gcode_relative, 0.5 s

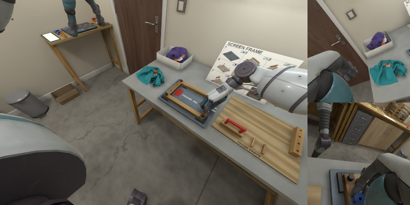R 691 -89 64, -1 -1 -100, -65 76 0, 16, tips 21 41 152, 34 77 154, 8 78 154. L 541 517 445, 0 0 -100, -100 0 0, 119, tips 21 13 152, 30 -130 154, 6 -130 154. Base. Camera 198 35 600, 55 29 -78, 46 -89 0

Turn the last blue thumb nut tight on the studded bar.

T1 G91 G1 X-2.1 Y1.7 Z0.7 A-0.1 B0.0 C-45.1 S1.5
